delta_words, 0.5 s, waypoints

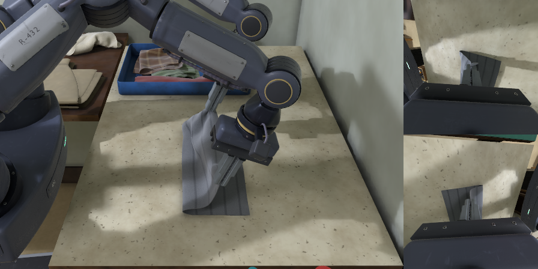R 38 528 587, -39 92 1, -92 -39 -4, 3. L 24 528 844, -39 92 0, 92 39 4, 2. Base. Camera 611, 0 59 81, 100 0 0

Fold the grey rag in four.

R right 25 down 25 tipleft 5 open 1 L right 20 down 25 tipleft 4 open 1 B500501500
